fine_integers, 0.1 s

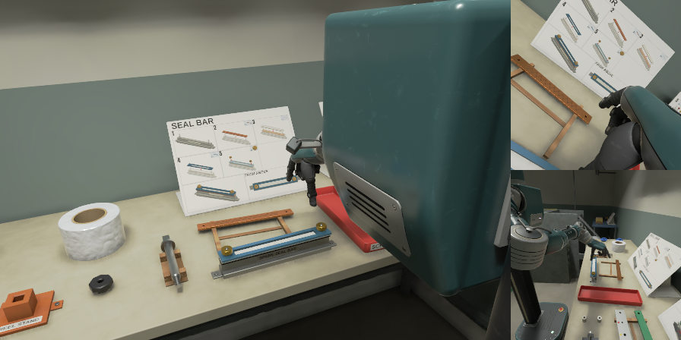R 507 -42 153, 15 5 -99, 98 9 15, 72, tips 15 -12 123, 15 105 124, 6 43 75, -10 40 66, -22 39 60. Camera -214 289 526, 89 -27 -37, -31 -95 -5
50720,-4225,15343,20530,22641,2120,7168,1506,-1227,12299,1509,10545,12366,605,4338,7458,-1014,3994,6611,-2157,3935,5970

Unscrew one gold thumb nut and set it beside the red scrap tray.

48989,-6601,13280,22568,21611,856,7175,1492,-1200,12307,1545,10564,12420,620,4400,7497,-1004,4005,6564,-2131,3944,5965
